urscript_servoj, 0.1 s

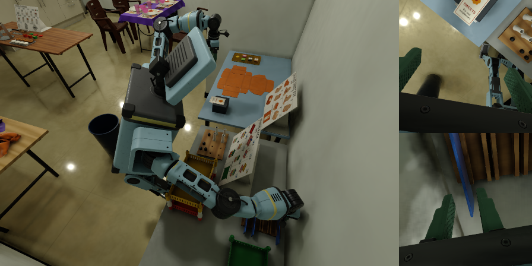R joints 94 42 -81 49 -101 72 -57, 626 -458 77, 9 -5 -99, -90 43 -10, 30. L joints 14 125 25 97 126 -96 20, 412 434 483, 0 0 -100, 0 -100 0, 110. Torso joints 431. Base. Camera 179 -705 1070, 8 65 -75, 99 -13 0
servoj([1.6403, 0.7380, -1.4213, 0.8574, -1.7676, 1.2551, -0.9918]) # right
rq_move(186) # right
servoj([0.2360, 2.1823, 0.4438, 1.6955, 2.1984, -1.6815, 0.3562]) # left
rq_move(0) # left
set_torso([0.431])
set_base([0.000, 0.000, 0.0000])

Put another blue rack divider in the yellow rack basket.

servoj([1.6068, 0.7101, -1.4175, 0.8002, -1.7603, 1.2159, -1.0211]) # right
